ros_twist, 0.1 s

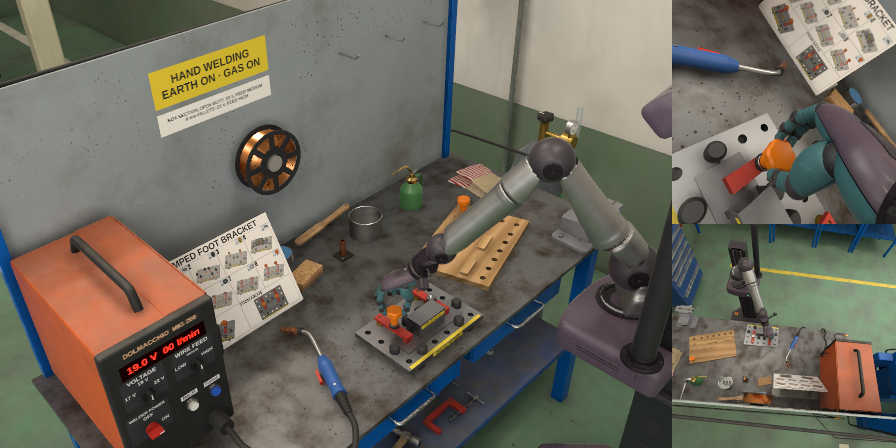R 507 338 107, -1 1 -100, 85 52 0, 34, tips 15 23 124, 25 71 125, 6 72 125, -11 42 56, -22 42 51. Base. Camera -436 1335 1332, 63 -54 -57, -67 -74 -5

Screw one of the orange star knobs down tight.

twist: {linear: {x: 0.000, y: 0.000, z: 0.000}, angular: {x: -0.03, y: -0.01, z: -1.32}}
gripper: {position: 0.019}
thumb: {thumb_x: 0.000, thumb_y: 0.000, thumb_z: 0.000}
index: {index_x: 0.000, index_y: 0.000, index_z: 0.000}
middle: {middle_x: 0.000, middle_y: 0.000, middle_z: 0.000}
ring: {ring_x: 0.000, ring_y: 0.000, ring_z: 0.000}
little: {little_x: 0.000, little_y: 0.000, little_z: 0.000}
cmd_vel: {linear: {x: 0.000, y: 0.000}, angular: {z: 0.00}}
